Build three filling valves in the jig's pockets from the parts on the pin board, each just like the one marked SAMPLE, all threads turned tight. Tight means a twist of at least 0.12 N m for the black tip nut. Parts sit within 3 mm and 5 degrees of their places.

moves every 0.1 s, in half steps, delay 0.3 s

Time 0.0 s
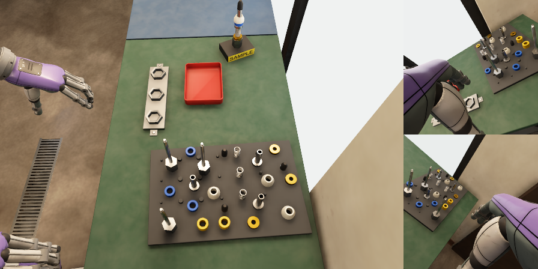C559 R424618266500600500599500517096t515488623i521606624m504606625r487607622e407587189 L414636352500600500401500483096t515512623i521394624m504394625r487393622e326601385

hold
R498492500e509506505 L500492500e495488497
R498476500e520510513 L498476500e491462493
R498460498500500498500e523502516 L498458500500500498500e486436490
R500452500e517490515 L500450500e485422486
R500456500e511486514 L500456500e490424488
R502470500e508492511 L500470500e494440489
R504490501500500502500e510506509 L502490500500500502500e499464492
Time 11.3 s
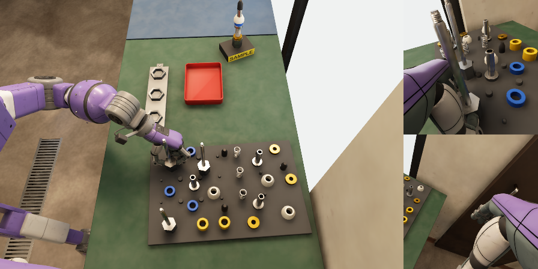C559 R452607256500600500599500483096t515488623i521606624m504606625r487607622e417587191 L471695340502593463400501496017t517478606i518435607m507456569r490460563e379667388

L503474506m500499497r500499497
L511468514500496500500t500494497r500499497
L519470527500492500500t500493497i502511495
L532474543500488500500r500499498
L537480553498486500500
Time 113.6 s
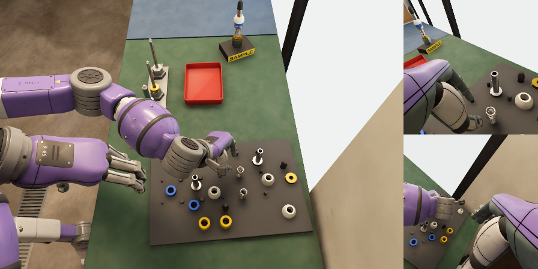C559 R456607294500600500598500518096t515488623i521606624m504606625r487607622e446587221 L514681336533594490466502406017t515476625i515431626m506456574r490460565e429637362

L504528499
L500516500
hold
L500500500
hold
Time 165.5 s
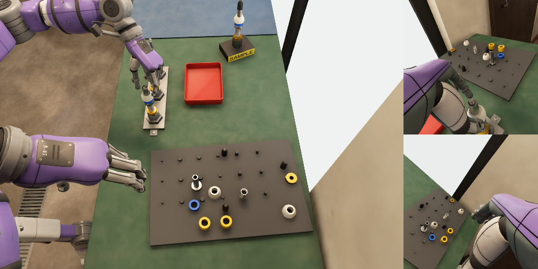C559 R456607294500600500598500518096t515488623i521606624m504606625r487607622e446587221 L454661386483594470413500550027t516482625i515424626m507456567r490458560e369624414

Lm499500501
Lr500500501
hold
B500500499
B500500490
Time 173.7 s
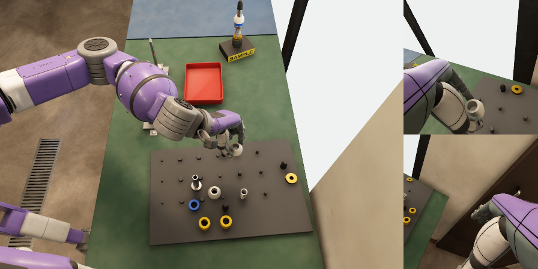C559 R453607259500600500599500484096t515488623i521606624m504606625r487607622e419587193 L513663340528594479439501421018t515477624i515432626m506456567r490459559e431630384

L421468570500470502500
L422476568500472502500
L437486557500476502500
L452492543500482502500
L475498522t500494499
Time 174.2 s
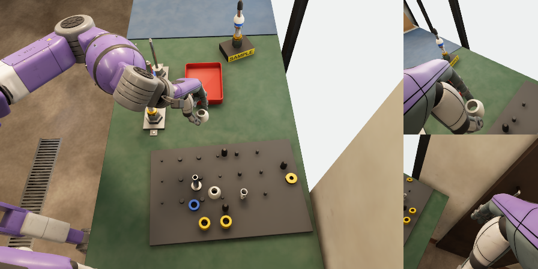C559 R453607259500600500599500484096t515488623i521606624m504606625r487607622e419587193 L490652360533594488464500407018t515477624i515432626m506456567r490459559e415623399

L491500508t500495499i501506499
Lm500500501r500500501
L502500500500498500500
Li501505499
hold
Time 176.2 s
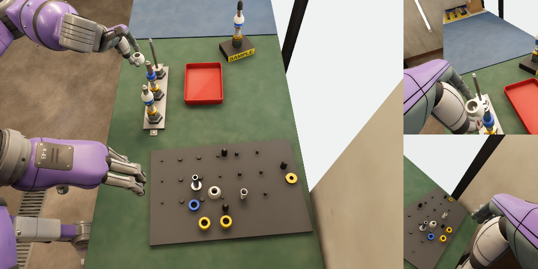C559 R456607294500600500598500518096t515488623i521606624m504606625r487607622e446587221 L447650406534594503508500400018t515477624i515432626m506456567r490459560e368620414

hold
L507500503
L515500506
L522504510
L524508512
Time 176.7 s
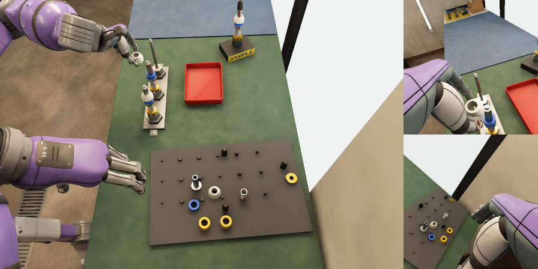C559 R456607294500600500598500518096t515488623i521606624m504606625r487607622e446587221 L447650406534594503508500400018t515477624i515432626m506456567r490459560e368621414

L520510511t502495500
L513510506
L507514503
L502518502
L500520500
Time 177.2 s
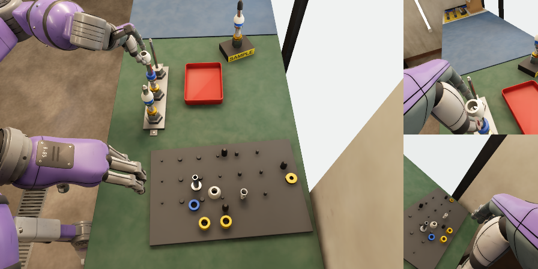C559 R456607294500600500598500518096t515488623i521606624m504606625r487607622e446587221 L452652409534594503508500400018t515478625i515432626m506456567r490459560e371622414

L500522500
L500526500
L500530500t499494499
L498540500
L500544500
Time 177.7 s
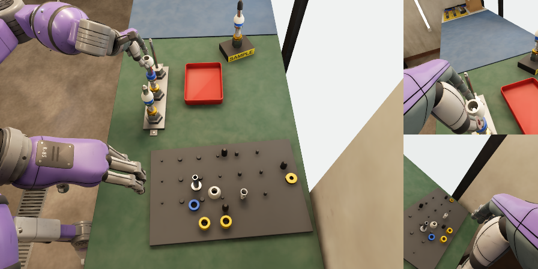C559 R456607294500600500598500518096t515488623i521606624m504606625r487607622e446587221 L453657409534594503508500400018t516478625i515432626m506456567r490459560e371623414

L500538500
L500528500
L500514500
Lt501495499
hold
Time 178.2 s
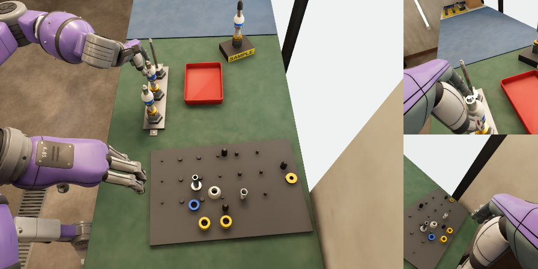C559 R456607294500600500598500518096t515488623i521606624m504606625r487607622e446587221 L453667409534594503508500400018t515477625i515432626m506456567r490459560e370626414

hold
Lt501497499i500503499
Lt499500500i500500501
L500500500500498500500t500501500i500499500
L500496500t499502500i500499500
L500482500500500500500t500502500i500498499
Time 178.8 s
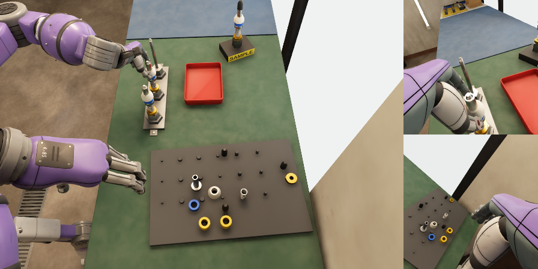C559 R456607294500600500598500518096t515488623i521606624m504606625r487607622e446587221 L453668409534594503508500400018t515477625i515432626m506456567r490459560e370626414

L500466500500502500500t500503500i500497500
L500448500t500506500i500492500m500500502r500501502
L500436500t501504500i500494500m500500505r500501504
L500440500t501502500m500500505r500501505
L500458498m500500504
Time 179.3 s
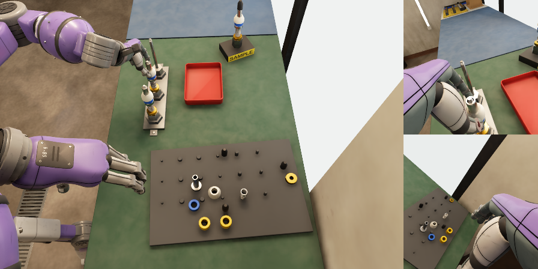C559 R456607294500600500598500518096t515488623i521606624m504606625r487607622e446587221 L453664409534594503508500400023t514480625i515429626m506456567r490459560e370626414

L500478500
L500492500t500499500r500500501
Lm500500501
hold
B500500499
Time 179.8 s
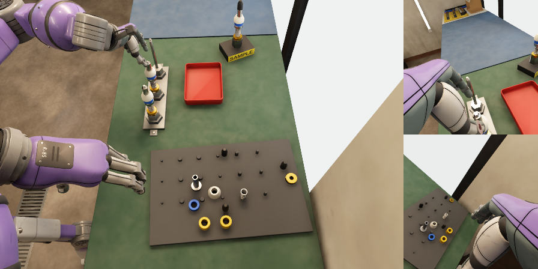C559 R456607294500600500598500518096t515488623i521606624m504606625r487607622e446587221 L453652409534594503508500400029t515484625i515423626m506457573r490460565e372623414

B500500492
B500500478
B500500462
B500500449
B500500437
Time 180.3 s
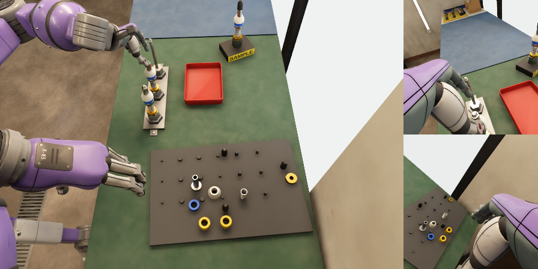C559 R456607292500600500599500516096t515488623i521606624m504606625r487607622e445587220 L455652408534594503506500400028t515483625i515423626m506457574r490460566e373623413

B500500430
B500500426
B500500427
B500500431
B500500439
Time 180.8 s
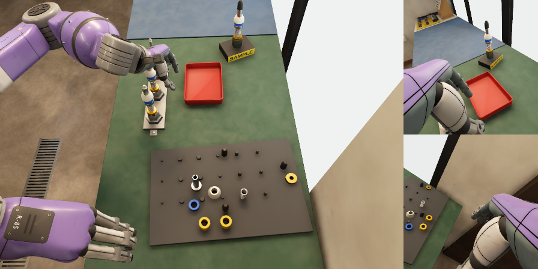C559 R455607270500600500600500495096t515488623i521606624m504606625r487607622e431587203 L478652383534594495485500401028t515483625i515423626m506457574r490460566e397623407

B500500449
B500500463
B500500478
hold
hold
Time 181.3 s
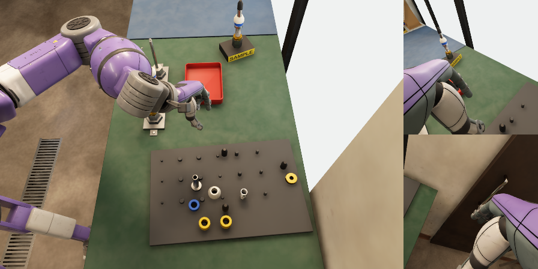C559 R449607247500600500596500473096t515488623i521606624m504606625r487607622e409587187 L496652352532594488463500407028t515483625i515423626m506457574r490460566e424623393

hold
hold
hold
Lt500501500
Lt500505501i501493501m500500508
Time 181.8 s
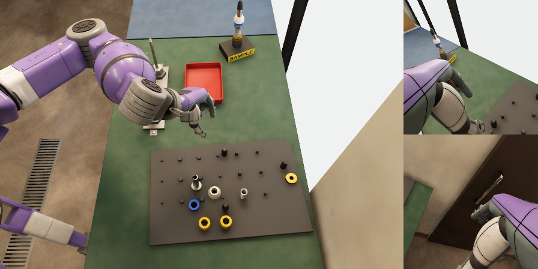C559 R448607245500600500596500470096t515488623i521606624m504606625r487607622e405587185 L498652349532594487461500408028t515483625i515423626m506457574r490460566e428623390

Lt500515501i504483501m499491529
Lt500523499i506477499m499463546
Lt500523498i506480498m500440540
Li505488497m501454521
Lm501473503
Lm501489499
Lt500501500
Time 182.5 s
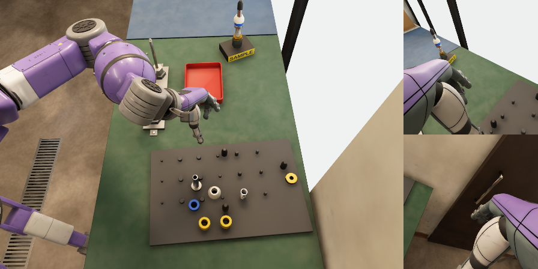C559 R448607245500600500595500470096t515488623i521606624m504606625r487607622e405587185 L498652349532594487461500408088t515508624i522397625m505412625r490460566e428623390

Lt500498501i500501501m500501500
L510500500500504502500t500489501i500511501m500509500
L526502498503512504500t500489501i500517501m500512500
L538506496503516506500t500489500i500513500m500512500
L544512497503518508500t500489500i500510500m500512500
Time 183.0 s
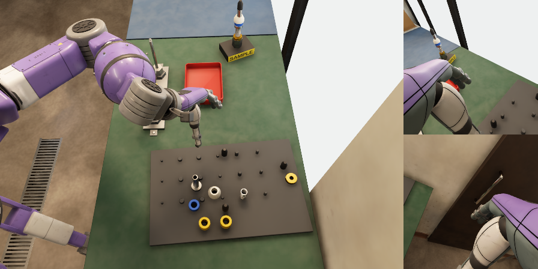C559 R448607245500600500595500470096t515488623i521606624m504606625r487607622e405587185 L498652349532594487461500408096t515512623i524394624m506395625r490460566e428623390

L544518497503518508500t500487500i500512500m500512500
L540522497505518505500t500486500i500513500m500512500
L540524495505518505500t500488500i500512500m500512500
L538524496505518505500t500490500i500511500m500512500
L538526496503518506500t500491500i500505500m500505500
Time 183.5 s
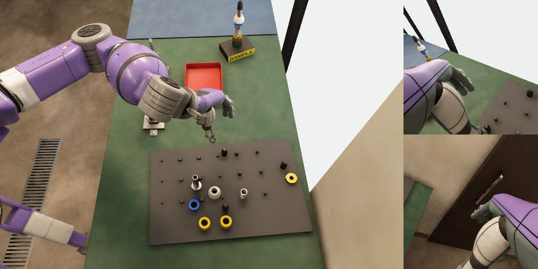C559 R448607245500600500595500470096t515488623i521606624m504606625r487607622e405587185 L507654348524596486449500414063t515493624i524416625m506414625r490460566e432625387

L538526498503516504500t500498500i500504500m500505500
L538526498505516503500t500497500m500503500
L538526498505516503500t500500499i500501500m500501500
L538526496505516505500t500491498i500504499m500503499r500500499
L538526496505516505500t500498500i500501500m500501500r499500500
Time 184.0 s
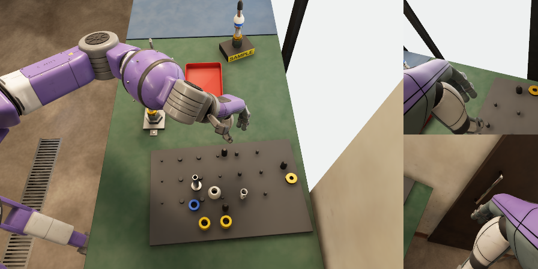C559 R448607245500600500595500470096t515488623i521606624m504606625r487607622e405587185 L517661347517598486436500423034t515478624i524430625m506428625r490460566e435627383

L538526496505518503500t500494499i500503499m500504499
L538526496505518503500t501486497i499507499m500508498r500500498
L536526496507516503500t500502501i500498501m500499501r501500500e518502477
L538526496507516503500i500496501e520500474
L538526496507516503500
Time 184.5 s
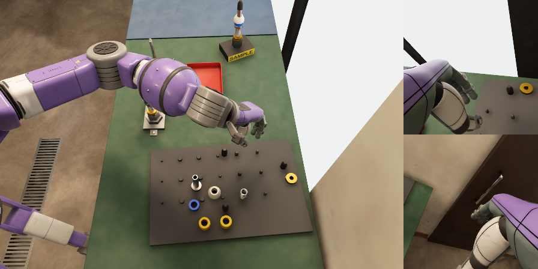C559 R448607245500600500595500470096t515488623i521606624m504606625r487607622e405587185 L526668346510599488425500434026t515473624i524433625m506432625r490460566e440630377

L536526496505516503500m500498500
L538524496505516503500t500501500
L538526496507516503500
L538524496506516501500
L538524496506518501500
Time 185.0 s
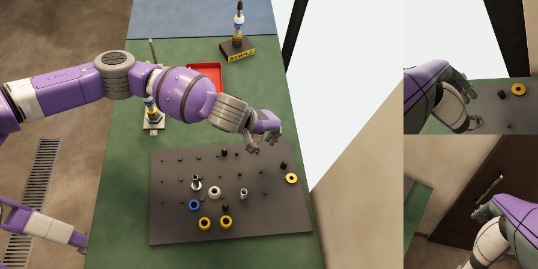C559 R448607245500600500595500470096t515488623i521606624m504606625r487607622e405587185 L536675345505600492416500446029t515475624i523431625m506431626r491460566e445631370

L538522496506516501500
L536522496507516503500
L528516495506512501500
L518510497504508499500
L508506499502504500500
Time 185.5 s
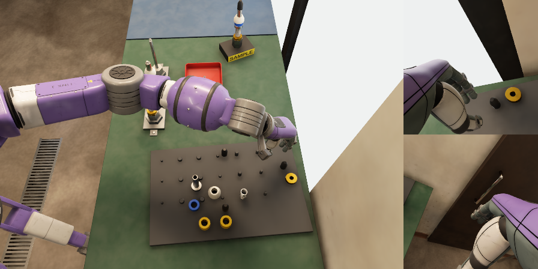C559 R448607245500600500595500470096t515488623i521606624m504606625r487607622e405587185 L546681344501600497409500460029t515475624i523431625m506431625r491460566e451632359

L504500501
hold
hold
L500502498
L504514489
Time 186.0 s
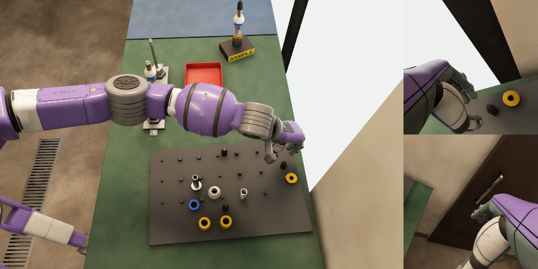C559 R448607245500600500595500470096t515488623i521606624m504606625r487607622e405587185 L550684344500600500406500466029t515475624i523431625m506431625r491460566e453632352

L508526478
L508538476
L506540485
L503536493
L502528498
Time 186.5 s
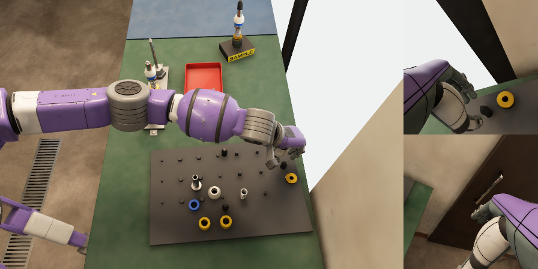C559 R448607245500600500595500470096t515488623i521606624m504606625r487607622e405587185 L551687341500600500406500466029t515475624i523431625m506431625r491460566e454632349

L500514500
hold
hold
Lt500497500i500503500m500503500
Lt500495500i500505500m500505500
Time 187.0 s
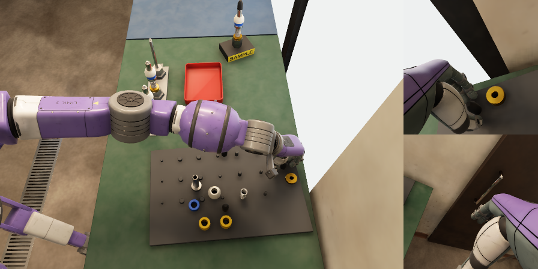C559 R448607245500600500595500470096t515488623i521606624m504606625r487607622e405587185 L552694339500600500406500466029t515475624i523431625m506431625r491460566e455635343

Lt500495500m500505500
Lt500496500i500505500m500505500
Lt500496500i500505500m500505500
Lt500496500i500505500m500505500
Lt500496500i500505500m500505500
Lt500501500i500501500m500505500
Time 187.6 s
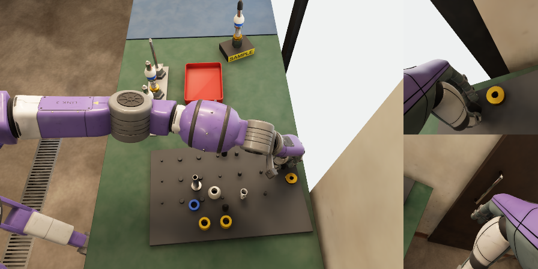C559 R448607245500600500595500470096t515488623i521606624m504606625r487607622e405587185 L552694339500600500406500466017t515469624i523437625m506437625r491460566e455635343

Lt500496499i500502499m500501499
Lt501491497i499503498m500502498r500500498
Lt501489497i499504499r500500497
L500498500t500491498
L500494500m500504499r500500497
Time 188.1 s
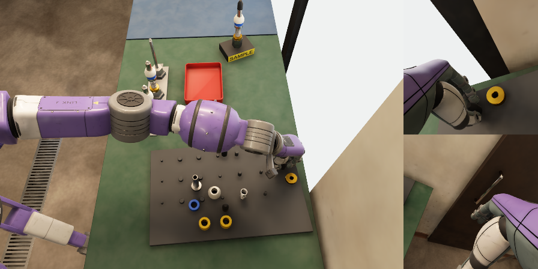C559 R448607245500600500595500470096t515488623i521606624m504606625r487607622e405587185 L552694339500600500406500466012t515468625i524441625m506441626r491460566e455635343

L494482499i499506498r500500497
L486468498m500505498
L467450497t501492497r500500497
L448436495t501490497e472484588
L434432493500502500500t501489496r499499497
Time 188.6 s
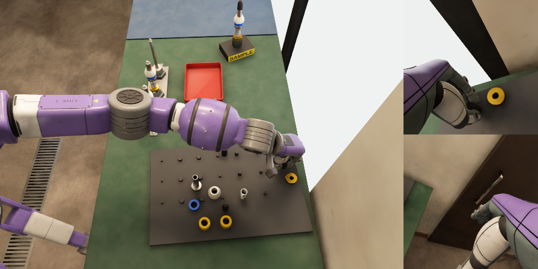C559 R448607245500600500595500470096t515488623i521606624m504606625r487607622e405587185 L551692339500600500406500466011t515467625i523441626m507441626r491460561e455635345

L426430492t501488497m499505498
L421430491498502502500
L419432489t501489497i499506498r500499499
L417436488500502502500r500498499
L417438490500502502500
